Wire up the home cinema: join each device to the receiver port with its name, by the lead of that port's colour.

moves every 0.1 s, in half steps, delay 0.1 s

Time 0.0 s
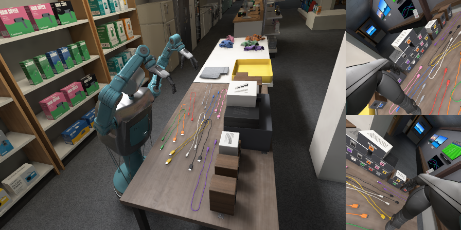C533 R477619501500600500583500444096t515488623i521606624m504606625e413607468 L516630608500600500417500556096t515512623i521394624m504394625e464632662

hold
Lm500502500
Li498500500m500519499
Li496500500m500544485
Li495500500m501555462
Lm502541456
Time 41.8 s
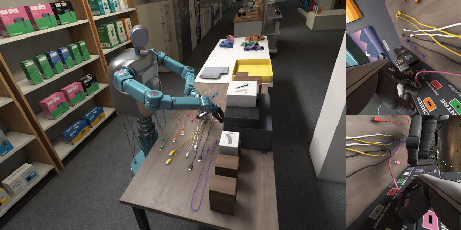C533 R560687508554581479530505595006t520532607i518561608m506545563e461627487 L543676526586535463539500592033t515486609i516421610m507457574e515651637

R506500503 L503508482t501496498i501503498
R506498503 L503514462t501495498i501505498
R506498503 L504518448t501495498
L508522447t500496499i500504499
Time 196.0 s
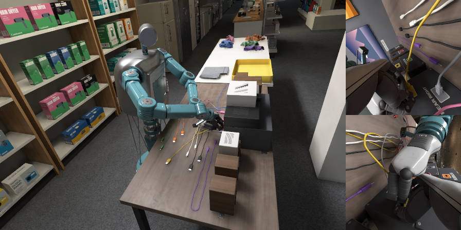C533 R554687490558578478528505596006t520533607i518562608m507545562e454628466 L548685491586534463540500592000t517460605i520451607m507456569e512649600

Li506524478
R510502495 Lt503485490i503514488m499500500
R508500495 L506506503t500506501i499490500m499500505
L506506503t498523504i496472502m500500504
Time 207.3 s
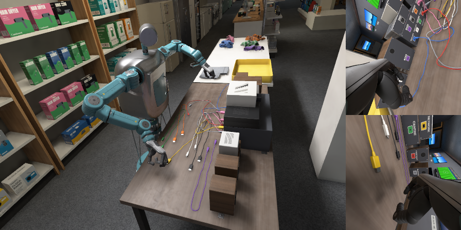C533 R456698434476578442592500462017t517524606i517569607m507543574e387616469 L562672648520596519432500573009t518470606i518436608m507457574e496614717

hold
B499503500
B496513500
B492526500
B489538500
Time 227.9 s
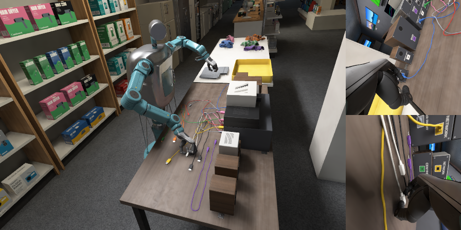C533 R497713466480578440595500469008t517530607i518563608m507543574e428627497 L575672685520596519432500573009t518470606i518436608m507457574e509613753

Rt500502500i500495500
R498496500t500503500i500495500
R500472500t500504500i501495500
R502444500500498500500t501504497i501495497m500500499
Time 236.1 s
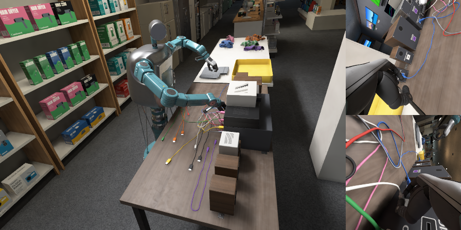C533 R576703553558580484528499596001t519535607i518557609m507545563e480640515 L575672685520596519432500573009t518470606i518436608m507457574e509614753

Rt500499500i500501500
Rt500498500
R494500502t500498500i499502500
R494496502t500498500i499502500
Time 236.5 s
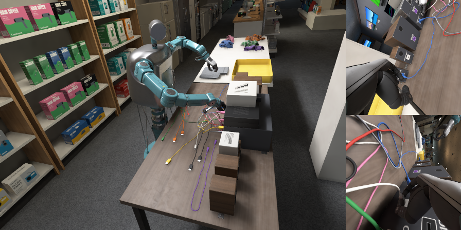C533 R575703553557580484528499596003t519533607i519558609m507545563e480640515 L575672685520596519432500573009t518470606i518436608m507457574e509614753

R484480505t500495499i499506499m500500502e493476485
R472458506500502500500t499493499i499508499m500499506e484460473
R462428501500508500500t499496499m500498507e471450462
R457406493500516500500t499499500m500499507e459450459
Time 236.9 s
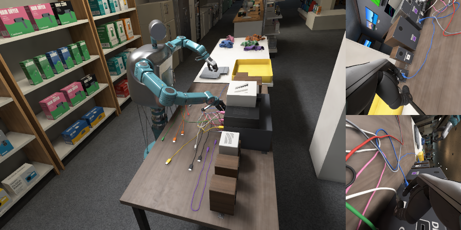C533 R572699554557580483529499596011t519528606i518563608m507544566e478635511 L575672685520596519432500573009t518470606i518436608m507457574e509613753

R462392481500522500500t499501500m500500505
R469388468500526500500
R466398451500530502500t500501500m500501502
R461412435500534500500
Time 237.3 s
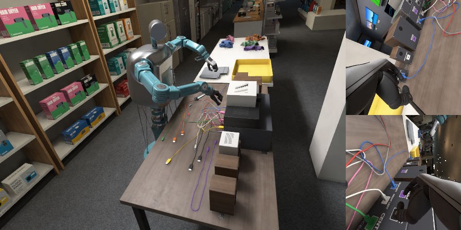C533 R564677550555580475543500591013t517527606i517567608m507543573e468625503 L575672685520596519432500573009t518470606i518436608m507457574e509614753

R453436418500534500500i500499500
R446458404500536500500
R443480396500538500500
R441494394500540500500
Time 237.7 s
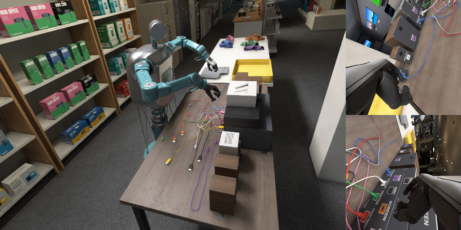C533 R554662532547580462564499577012t518528606i517566608m507544574e454619498 L575672685520596519432500573009t518470606i518436608m507457574e509614753

R441502394498540500500
R441504394498542500500
R441504394498542500500
R441504394498542500500
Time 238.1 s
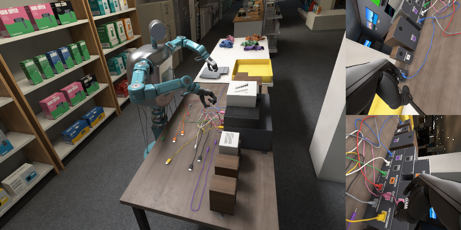C533 R541661509533579449584499554012t518528606i517566608m507544574e438618496 L575672685520596519432500573009t518470606i518436608m507457574e509614753

R441504392500542500500
R441504392500542500500
R439504395498542500500
R439504395498542500500
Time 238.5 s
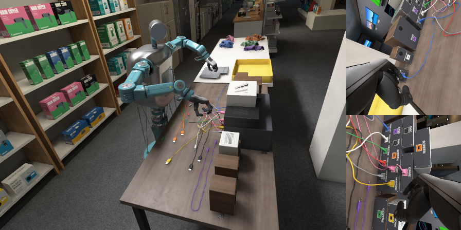C533 R527662485516579441597499526012t518528606i517566608m507544574e426616496 L575672685520596519432500573009t518470606i518436608m507457574e509614753

R441510394498540500500
R443522396498538500500
R448542404498536500500
R451562414498534500500
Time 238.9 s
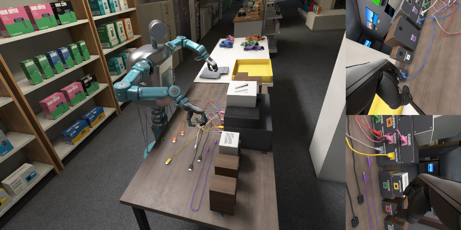C533 R514665463498579438600499496012t518528606i517566608m507544574e420614497 L575672685520596519432500573009t518470606i518436608m507457574e509614753

R460582429498532502500
R469598442500530502500
R476606458500526500500e544524492
R481604467498522500500e542528497
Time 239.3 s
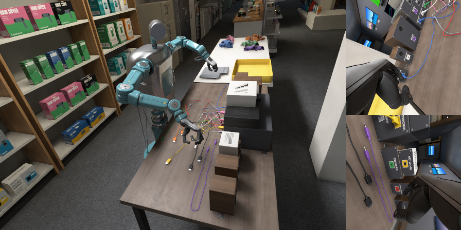C533 R505681446482578440596500472012t518528606i517566608m507544574e423618497 L575672685520596519432500573009t518470606i518436608m507457574e509614753

R488580477498516500500e536528499
R491564487500510500500e528524500
R497532492
R500510498
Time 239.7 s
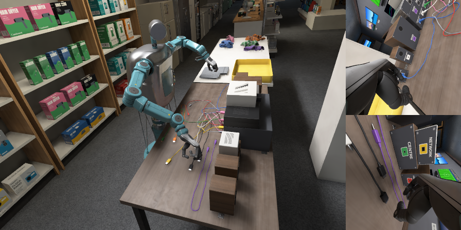C533 R501699441475578443592500460012t518528606i517566608m507544574e431623496 L575672685520596519432500573009t518470606i518436608m507457574e509613753

hold
hold
hold
R498518504500492500500t500497500i500503500
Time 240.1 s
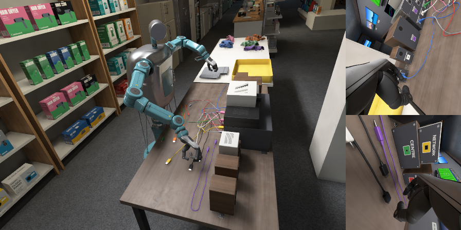C533 R501701441475578443592500460012t518528606i517566608m507544574e432624496 L575672685520596519432500573009t518470606i518436608m507457574e509614753

R495536506500486500500t499495500i499506500
R495546506500484502500t499495500
R498546506500486500500
R500538504
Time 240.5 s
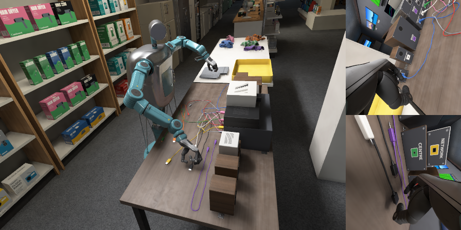C533 R500708442480578441595501469020t517523606i517571608m507544574e432626497 L575672685520596519432500573009t518470606i518436608m507457574e509614753

R500528500
R500514500
hold
hold
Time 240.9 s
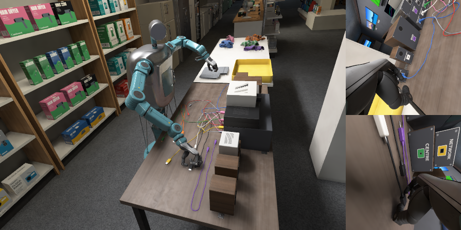C533 R500713442482578440596500470021t517522606i517572608m507544574e434629497 L575672685520596519432500573009t518470606i518436608m507457574e509614753

R500500498t501505500i501495500
R500500496
Ri501495500
Ri501495500
Rt500501500i501495500
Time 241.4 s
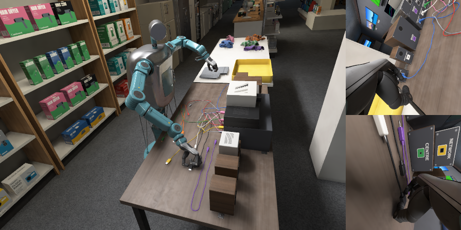C533 R500713441482578440596500470014t518527606i517567608m507544574e434629497 L575672685520596519432500573009t518470606i518436608m507457574e509614753

Rt500502500i500495500
R498500500t500503500i500495500
R498496500t500504500i500495500
R500474500t500502500i500499500
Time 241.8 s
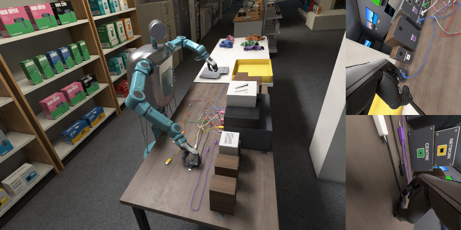C533 R500713442482578440596500470009t518529607i518562608m507544574e434629497 L575672685520596519432500573009t518470606i518436608m507457574e509614753

R502446502500496500500t501509495i502490494m500500499
R505420510500490500500t502520489i504481487m500500497
R507404515500484500500t503527483i506475480
R512398523500480500500m500500497
